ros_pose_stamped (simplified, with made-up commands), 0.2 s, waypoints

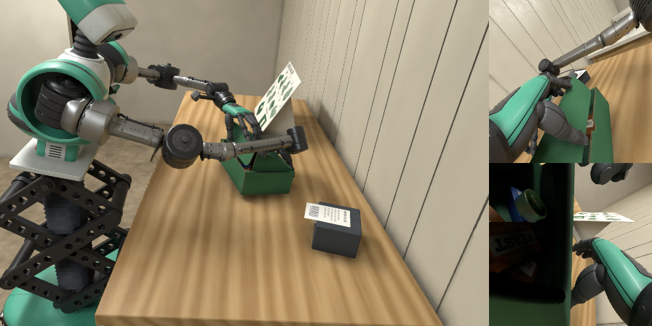R 697 -15 57, 29 32 -90, -16 95 28, 96, tips 13 -12 123, 22 106 124, 4 107 125, -12 107 122, -28 105 102. L 531 -37 139, 17 -48 -86, -46 73 -50, 94, tips 15 7 124, 26 -104 125, -2 -100 125, -16 -105 122, -28 -102 104. Base. Camera 356 -1090 589, 16 88 -44, 99 -14 9
right_pose: {position: {x: 0.6972, y: -0.0155, z: 0.0571}, orientation: {x: -0.056, y: 0.974, z: 0.155, w: 0.159}}
right_gripper: {position: 0.0960}
right_thumb: {thumb_x: 0.0132, thumb_y: -0.0121, thumb_z: 0.1227}
right_index: {index_x: 0.0215, index_y: 0.1060, index_z: 0.1238}
right_middle: {middle_x: 0.0039, middle_y: 0.1067, middle_z: 0.1254}
right_ring: {ring_x: -0.0124, ring_y: 0.1066, ring_z: 0.1220}
right_little: {little_x: -0.0284, little_y: 0.1048, little_z: 0.1020}
left_pose: {position: {x: 0.5311, y: -0.0372, z: 0.1393}, orientation: {x: -0.252, y: 0.931, z: -0.263, w: 0.020}}
left_gripper: {position: 0.0940}
left_thumb: {thumb_x: 0.0147, thumb_y: 0.0073, thumb_z: 0.1242}
left_index: {index_x: 0.0260, index_y: -0.1039, index_z: 0.1249}
left_middle: {middle_x: -0.0017, middle_y: -0.0996, middle_z: 0.1251}
left_ring: {ring_x: -0.0158, ring_y: -0.1050, ring_z: 0.1220}
left_little: {little_x: -0.0283, little_y: -0.1017, little_z: 0.1038}
base: {forward: 0.0000, left: 0.0000, turn_left: 0.000}

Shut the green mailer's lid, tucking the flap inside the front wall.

right_pose: {position: {x: 0.6946, y: -0.0180, z: 0.0498}, orientation: {x: -0.043, y: 0.973, z: 0.158, w: 0.159}}
right_thumb: {thumb_x: 0.0227, thumb_y: -0.0140, thumb_z: 0.1227}
right_index: {index_x: 0.0220, index_y: 0.1069, index_z: 0.1237}
right_ring: {ring_x: -0.0124, ring_y: 0.1058, ring_z: 0.1220}
right_little: {little_x: -0.0281, little_y: 0.1042, little_z: 0.1024}
left_pose: {position: {x: 0.5434, y: -0.0330, z: 0.1242}, orientation: {x: -0.269, y: 0.930, z: -0.249, w: 0.015}}
left_gripper: {position: 0.0921}
left_thumb: {thumb_x: 0.0117, thumb_y: 0.0053, thumb_z: 0.1244}
left_index: {index_x: 0.0128, index_y: -0.1074, index_z: 0.1225}
left_middle: {middle_x: 0.0027, middle_y: -0.0994, middle_z: 0.1260}
left_ring: {ring_x: -0.0138, ring_y: -0.1040, ring_z: 0.1220}
left_little: {little_x: -0.0280, little_y: -0.1036, little_z: 0.1030}
base: {forward: 0.0002, left: -0.0001, turn_left: 0.000}
